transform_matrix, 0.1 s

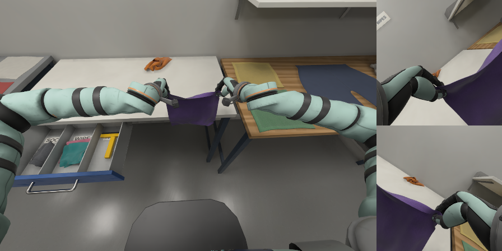R 562 -150 959, 35 31 -88, 93 0 37, 0, tips 14 36 103, 17 46 105, 4 44 104. L 562 58 960, 37 -17 -91, -93 0 -37, 0, tips 12 -34 105, 19 -42 105, 3 -36 104. Base. Head -3 45. Camera 166 -5 1309, 57 -4 -82, -5 -100 1
right matrix: -0.121 0.927 0.355 0.562 0.950 0.005 0.311 -0.150 0.286 0.375 -0.882 0.959; gripper: 0.000; thumb: 0.014 0.036 0.103; index: 0.017 0.046 0.105; middle: 0.004 0.044 0.104
left matrix: -0.061 -0.928 0.367 0.562 -0.985 -0.003 -0.171 0.058 0.159 -0.372 -0.914 0.960; gripper: 0.000; thumb: 0.012 -0.034 0.105; index: 0.019 -0.042 0.105; middle: 0.003 -0.036 0.104
base: 0.000 0.000 0.000
head: -0.052 0.787

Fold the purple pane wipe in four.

right matrix: -0.121 0.926 0.357 0.585 0.950 0.004 0.311 -0.151 0.287 0.377 -0.881 0.962; thumb: 0.015 0.050 0.097; index: 0.017 0.034 0.100; middle: 0.004 0.042 0.103
left matrix: -0.062 -0.927 0.370 0.585 -0.985 -0.003 -0.172 0.058 0.160 -0.375 -0.913 0.963; thumb: 0.014 -0.055 0.096; index: 0.016 -0.027 0.098; middle: 0.004 -0.031 0.101
